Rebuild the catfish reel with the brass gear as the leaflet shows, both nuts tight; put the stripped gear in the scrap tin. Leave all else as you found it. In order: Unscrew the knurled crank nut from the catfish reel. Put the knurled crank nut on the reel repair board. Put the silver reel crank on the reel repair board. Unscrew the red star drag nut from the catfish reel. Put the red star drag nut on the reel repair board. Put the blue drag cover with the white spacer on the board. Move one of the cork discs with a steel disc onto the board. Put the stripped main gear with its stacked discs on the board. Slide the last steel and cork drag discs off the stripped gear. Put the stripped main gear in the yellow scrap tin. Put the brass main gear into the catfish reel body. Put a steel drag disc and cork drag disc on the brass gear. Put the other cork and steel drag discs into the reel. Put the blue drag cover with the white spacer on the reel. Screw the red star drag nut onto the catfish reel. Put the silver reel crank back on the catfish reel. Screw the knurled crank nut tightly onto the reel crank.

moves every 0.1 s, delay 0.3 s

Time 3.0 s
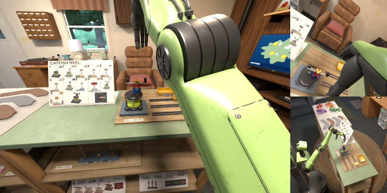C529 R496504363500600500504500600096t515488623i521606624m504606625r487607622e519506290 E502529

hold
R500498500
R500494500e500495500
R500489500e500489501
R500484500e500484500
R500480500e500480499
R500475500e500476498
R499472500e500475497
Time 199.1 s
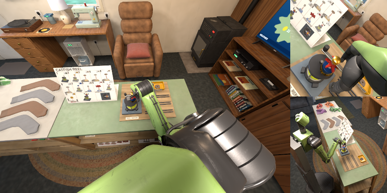C556 R487639344500600500460500592041t515509624i512588625m506544574r490540566e531633273 E469556

R484501494499492499500i500506500
R486501503499495500500i500508500
R489500511
R496499514500502500500i500505500
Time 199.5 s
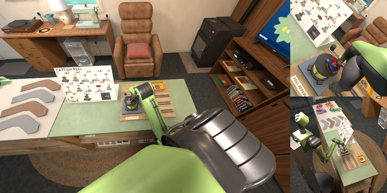C556 R485639339500600500453500588035t515510624i515576625m506544574r490540566e530634270 E469556

R507500513500506500500
R515500509500508500500i498504500
R519501504500507500500i497501500
R518501497500505500500i497495500
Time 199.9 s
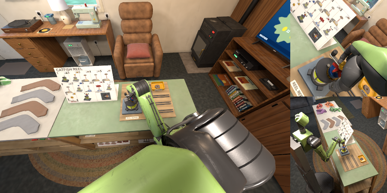C556 R482639343500600499452501588038t515510624i517583625m506544574r490540566e526633273 E469556

R514500490i498490501
R507500487i499488501
R501500488500498500500i501487501
R496500490500497500500i503488501
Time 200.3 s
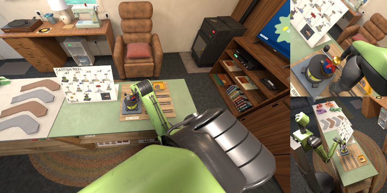C556 R487639344500600500459500591044t515509624i514594624m506544574r490540566e531633273 E469556

R492500492500496500500
R490500493500495500500
R491500495500495500500i501502500
R492500497500496500500i500505500
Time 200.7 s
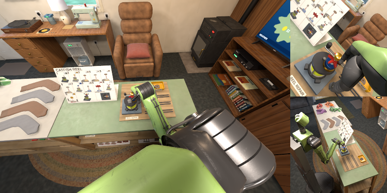C556 R487639340499600500457500590037t515509624i514580625m506544574r490540566e532634271 E469556

R492500499500496500500i500505500
R491500502500497500500
R490500505500498500500i500502499
R492500508
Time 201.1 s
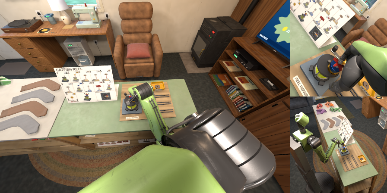C556 R484639338500600500451500587038t515510624i515581626m506544574r490540566e528634269 E469556

R496500510i500501500
R501500510500502500500
R504500508500504500500
R507500506500504500500
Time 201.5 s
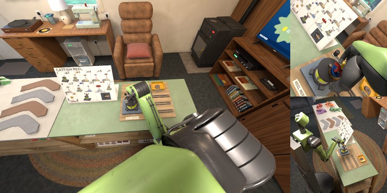C556 R481639341500600500449500586039t515510624i515584625m506544574r490540566e525633270 E469556

R509500504500505500500
R511500503500505500500i498498500
R512500503500504500500i498495500
R512500500500504500500i498492500
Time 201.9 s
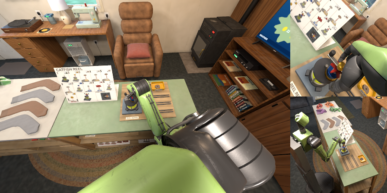C556 R482639344500600500453500588041t515509624i516587626m506544574r490540566e527633274 E469556

R511500498500504500500i499490500
R509500495i500489500
R508500494500502500500i501489500
R505500493i501490500
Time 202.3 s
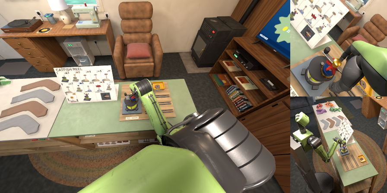C556 R486639345499600500459500591043t515509624i514590625m506544574r490540566e530633274 E469556

R502500492i502493500
R500500491499498499500
R498500492500497499500i501502500
R495500493500496500500i500505500
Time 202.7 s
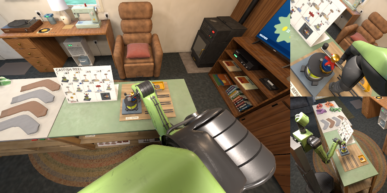C556 R488639343499600500461499592037t515509624i514579625m506544574r490540566e533633273 E469556

R494500494500496500500i500506500
R492500495500496500500i500506500
R491500496500496500500i500506500
R490500497500496500500i500507500
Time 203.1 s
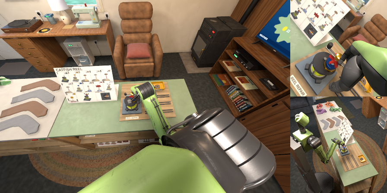C556 R487639340500600500457500590037t515510624i515579625m506544574r490540566e532634270 E469556

R490501499500496500500
R490500503500496500500i500506500
R490500506
R493500508i500499500
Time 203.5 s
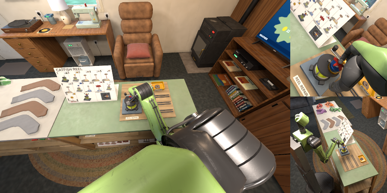C556 R484639338500600500451500587038t515510624i515583625m506544574r490540566e529634269 E469556

R496500510500501500500i500497500
R500500510500502500500
R504500508500503500500
R507500506500504500500
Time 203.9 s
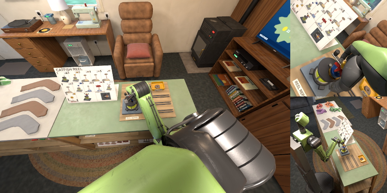C556 R481639341500600500449500586041t515509624i515587625m506544574r490540566e525633271 E469556

R509500504500505500500
R511500503500505500500
R512500502500504500500i498495500
R509500501500503500500i498492501
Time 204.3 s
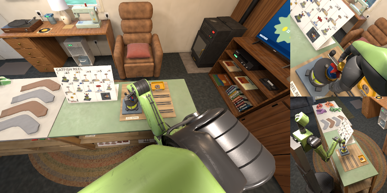C556 R482639344500600500453500588041t515509624i516587625m506544574r490540566e527633274 E469556

Ri498490501
R503500498i499489501
R502501498i500488500
Ri501487500
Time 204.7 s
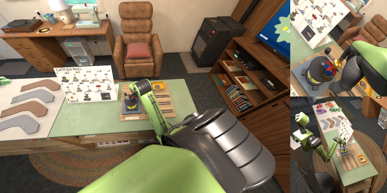C556 R485639345499600500458500591043t515509624i515590625m506544574r490540566e529633274 E469556

R505501497499501500500i501487500
R508500496499502500500i501486500
R509500494500502500500
R507500493500502500500i502487500
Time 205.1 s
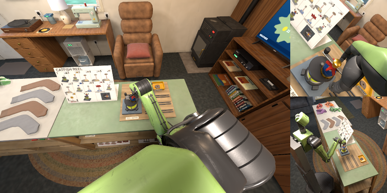C556 R485639345500600500458500591042t515509624i514589625m506544574r490540566e530633274 E469556

R504500492i503491500
R502500492500499499500i502497500
R499500492500498499500i500506500
R497500492500497500500i499509500
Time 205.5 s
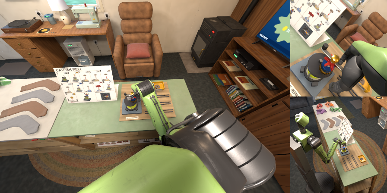C556 R488639344499600500461500592035t515510624i515576625m506544574r490540566e532633274 E469556

R496500493500497500500i499508500
R494500494500496500500i500506500
R491500495500496500500i501506500
R490500495500496500500
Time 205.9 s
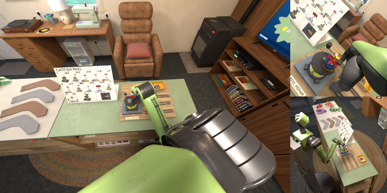C556 R488639340500600500458500591037t515510624i514580625m506544574r490540566e532634271 E469556

R489500497500495500500i501507500
R489500500500495500500i501506500
R490500504500497500500i501506500
R491500506500498500500i500501500
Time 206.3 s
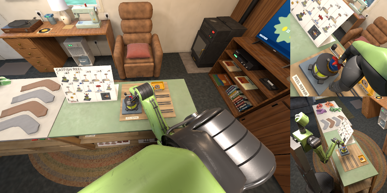C556 R485639338500600500453500588038t515510624i515582625m506544574r490540566e530634269 E469556

R493500508i499498500
R496500509500501500500i499497500
R500500509500502500500
R504500508500504500500
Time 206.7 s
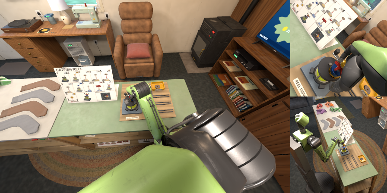C556 R481639340500600500449500586041t515509624i516587625m506544574r490540566e526634270 E469556

R507500506500504500500i500499500
R509500504500504500500
R511500504500505500500
R512501503500505500500i497496500
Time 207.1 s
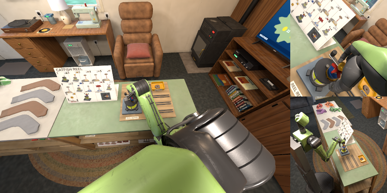C556 R482639344500600500452500588040t515509624i516585625m506544574r490540566e526633273 E469556

R512501501500504500500i497493500
R511500498500504500500i498490500
R509500495i500489500
R508500494500502499500i501490500
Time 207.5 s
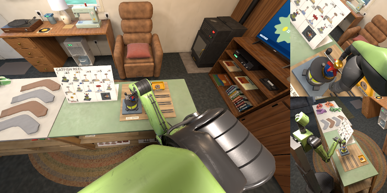C556 R485639345500600500458500591043t515510624i515591625m506544574r490540566e529633274 E469556

R505500493i502491500
R502500492500500500500
R500500491500498500500i502498501
R498500492500497500500i501500501
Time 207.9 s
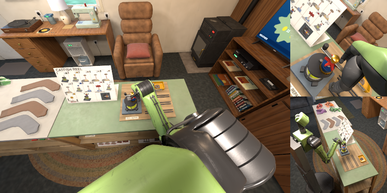C556 R488639344500600500461500592038t515509624i513582625m506544574r490540566e532633274 E469556

R495500493500496500500i500504500
R494500494500496500500i500505500
R493500495499496500500i500506500
R491500496499496500500i500506500
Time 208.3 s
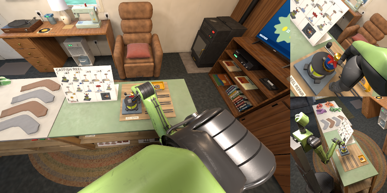C556 R488639341500600500458500591037t515510624i515579626m506544574r490540566e533634271 E469556

R490500498500495500500i500506500
R489500500500496500500i500506500
R490500503500497500500i500506500
R491500506500497500500
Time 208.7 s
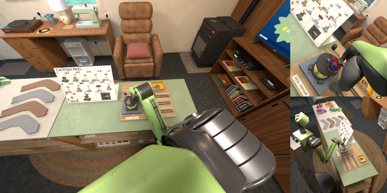C556 R485639338500600500453500588038t515510624i515581625m506544574r490540566e529634269 E469556

R493500508500499500500i500499500
R496500509500501500500i500497500
R500500509500503500500
R504500508500504500500
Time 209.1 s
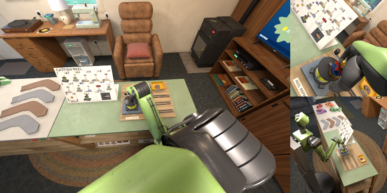C556 R481639340500600500449500586041t515510624i515587625m506544574r490540566e526634270 E469556

R507500506500504500500
R509500505500504500500t500502500i499499500
R506500508500503500500t500510500i498500500
R501500512500502500500t500512500i498500500
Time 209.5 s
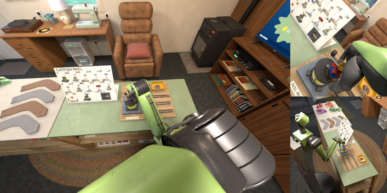C556 R481639344500600499452500588040t515509624i516584626m506544574r490540566e526633273 E469556

R497499514t500499500i499499500
R493499514t500501500i500493500m500500499r500500499
R493499509502496498500t501505499i501488499m500500497r500500497
R497500503503491495500t500503500i500497500m500500501r500500501
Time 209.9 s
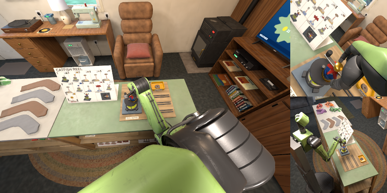C556 R482639348500600499455500589031t515519624i515586626m506544574r490540566e526632276 E469556

R499500499504488494500t500503500i500495500m500500501
R499499498505487493500t500502500i500496500m500500502
R499500499505487493500t500503500i500495500
R499500499506487493500i500495500
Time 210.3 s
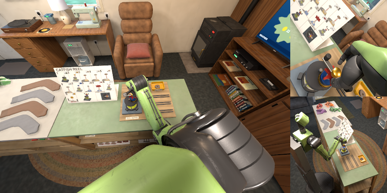C556 R481639351505600503448500585026t515520624i515579625m506543573r490540565e525631279 E469556

R499500498506487494500t500502500r500500499
R499500498506488494500t500498500i500499500r500500499
R499501499505491496500t500501500i500498500
Rt500499500i500499500
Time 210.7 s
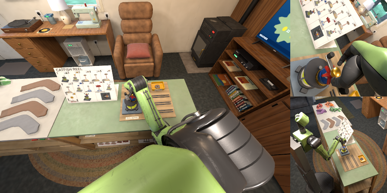C556 R480638351514598513432500573021t515522624i515573625m506543574r490540566e523631278 E469556

Rt500502500i500497500
Rt500500501i499500500r500500501
Ri500499500
R500500499t500504500i500495500
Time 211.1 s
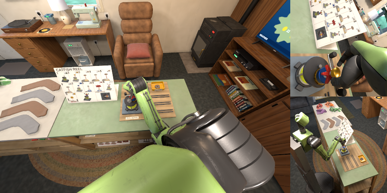C556 R480639351517597520424500565019t515523624i515571625m506543574r490540565e523632276 E469556

Rt500506500i500495500
R501500499t500506500i500495500
Rt500505500i500495500
Rt499500500i500495500
Rt500508498i501491498m500500499r500500499
Rt501520494i503480493m500500497r500500497
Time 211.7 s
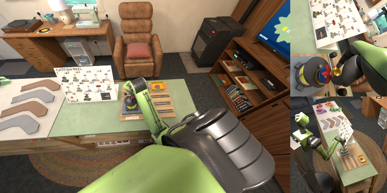C556 R480639351517597520425500566013t515527625i515566626m506543574r490540566e523632276 E469556

R500500500t503531488i505471487
R500500501497505502500t503531488i505471487m500500497r500500497
R501499501494511505500t503532487i505470486m500500497r500500497
R501499502493514507500i505470487m500500497r500500497
R501499502493515507500m500500497r500500497
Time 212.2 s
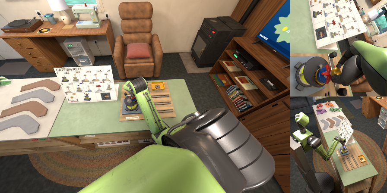C556 R480639351516597519425500566009t516529624i516564625m506544572r490540564e523632276 E469556

R502499502494516508500m500500497r500500497
R503499502495516508500
R503499501495515508500t507532487m500500497r500501498
R503499501495516509500
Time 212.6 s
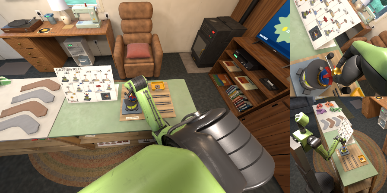C556 R480639351509599506441500581009t513529624i515563625m506544568r490540560e524631279 E469556

R504499501496516509500m500500497r500501498
R504500501496516509500
R504500500497516510500
R504500500498515510500m500501499r500502499
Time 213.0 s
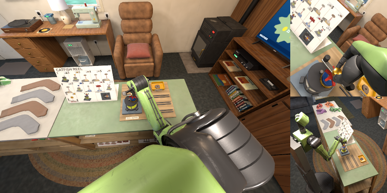C556 R480639351496600498462500592009t513530624i515563625m507544565r490541558e526631279 E469556

R504500500498511507500
hold
hold
R503499500t508529489i505473489
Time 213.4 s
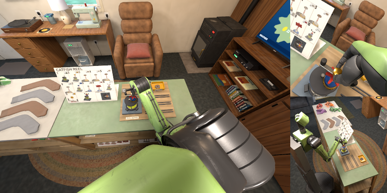C556 R481639351481598497483500599009t512530624i515563625m507544563r490542556e529632278 E469556

Rt504513496i502487496
Rt500499500i500501500
Rt500498500i500502500
R502499500t500497500i500503500
Rt500497500i500503500
Rt501494500i500506500m500499504r500499503
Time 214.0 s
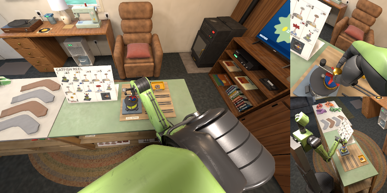C556 R481639351479598496485501599011t512529624i515564626m507545563r490543556e529632278 E469556

R499499499500499499500t502495500i500504500m500498507r500497506
R499499499501494496500t502497500m500499509r500498507
R498500500502488492500r500498506
R498500500503485490500m500501504r500500504
